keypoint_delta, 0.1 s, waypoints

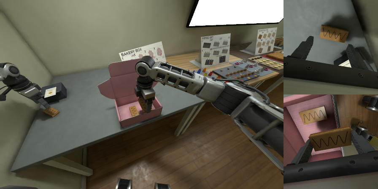R 15 377 320, 1 100 0, 37 0 -93, 89. L -566 411 348, 0 100 0, -92 0 40, 80. Base. Camera 1297, 0 70 72, 100 0 0

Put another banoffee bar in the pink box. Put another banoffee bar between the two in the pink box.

R481520540501500491495500509 L500510499476500512524500492 B500500500
